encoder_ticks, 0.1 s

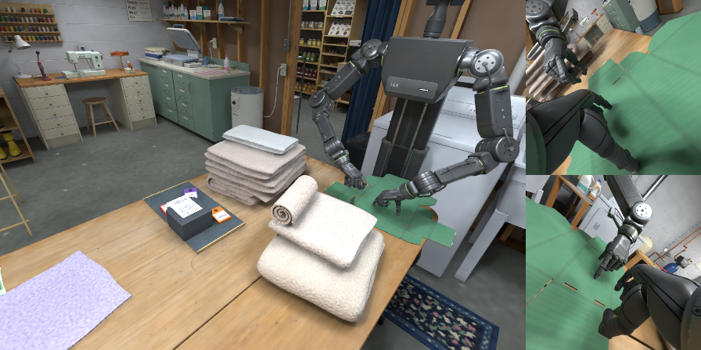R joints 31 33 -71 86 86 -33 -59, 400 -16 56, 3 22 -97, 12 97 23, 21, tips 13 16 91, 14 63 91, 5 37 62, -8 34 55, -18 33 50. L joints 9 31 -40 87 66 -55 -67, 371 117 11, 0 -2 -100, -12 99 -2, 61, tips 13 12 103, 13 -86 104, 5 -37 63, -8 -33 56, -18 -32 50. Torso joints 844. Base. Camera 1342 330 654, -63 -59 -51, -70 71 3
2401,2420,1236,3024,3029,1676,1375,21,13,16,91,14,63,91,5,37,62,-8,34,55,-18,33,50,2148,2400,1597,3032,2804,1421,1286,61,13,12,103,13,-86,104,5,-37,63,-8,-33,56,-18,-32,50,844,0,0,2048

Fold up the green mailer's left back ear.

2343,2491,1219,3115,3028,1684,1331,21,13,16,91,14,63,91,5,37,62,-8,34,56,-18,33,50,2151,2390,1591,3006,2801,1427,1270,46,7,0,105,15,-76,107,5,-36,63,-8,-33,56,-18,-32,51,843,0,0,2048
